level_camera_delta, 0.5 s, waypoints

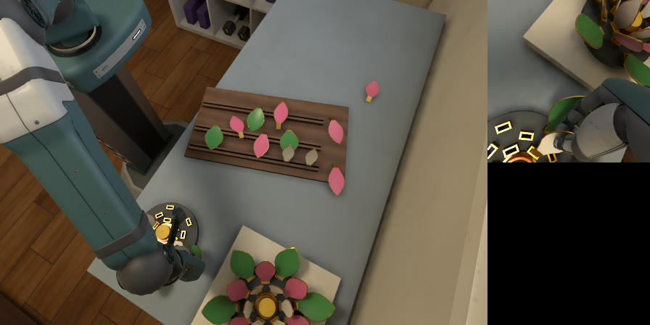R -179 620 30, -48 80 36, 64 60 -48, 0, tips 15 41 124, 21 54 125, 4 56 125. Base. Camera 710, -4 92 39, 100 4 0

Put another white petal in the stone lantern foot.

R491496508500500500501t501506498i500496498m500499499 B500500500
